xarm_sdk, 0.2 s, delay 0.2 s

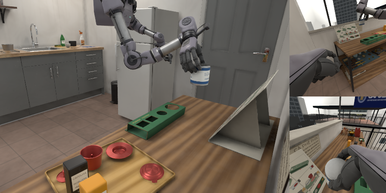R 482 -456 294, 48 -26 -84, -48 -88 0, 67, tips 15 9 125, 24 89 126, 5 91 125, -14 84 122, -36 84 109. L 329 332 167, -13 -43 -89, -80 57 -16, 0, tips 33 -78 95, 26 -111 121, 5 -40 64, -11 -38 59, -27 -36 55. Base. Camera 338 -1256 435, -10 94 -34, 99 12 3
right.set_servo_cartesian([482.3, -455.7, 293.9, -179.8, -32.8, -28.9])
right.set_gripper_position(589)
right.move_thumb(14.6, 8.6, 124.7)
right.move_index(24.4, 89.3, 125.7)
right.move_middle(5.0, 90.9, 125.3)
right.move_ring(-14.1, 84.1, 121.8)
right.move_little(-35.9, 84.3, 109.1)
left.set_servo_cartesian([329.5, 331.7, 167.0, -169.8, -24.8, -129.9])
left.set_gripper_position(0)
left.move_thumb(32.6, -77.9, 94.6)
left.move_index(26.5, -110.6, 121.3)
left.move_middle(5.0, -40.1, 63.8)
left.move_ring(-11.3, -37.8, 58.5)
left.move_little(-26.8, -36.0, 54.7)
base.move(0.0, 0.0, 0.0)

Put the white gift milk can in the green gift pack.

right.set_servo_cartesian([478.3, -451.2, 289.2, -179.8, -32.8, -26.9])
right.set_gripper_position(459)
right.move_thumb(17.8, 38.6, 120.6)
right.move_index(23.4, 74.1, 125.6)
right.move_middle(5.0, 78.6, 124.1)
right.move_ring(-14.2, 81.4, 121.6)
right.move_little(-36.3, 84.3, 109.1)
left.set_servo_cartesian([329.9, 331.1, 167.0, -169.8, -24.8, -129.9])
left.move_thumb(32.5, -78.1, 94.8)
left.move_index(26.4, -110.6, 121.3)
left.move_middle(5.0, -39.5, 63.8)
left.move_ring(-11.1, -37.9, 58.4)
left.move_little(-26.7, -36.6, 54.8)
base.move(-0.1, 0.1, 0.0)
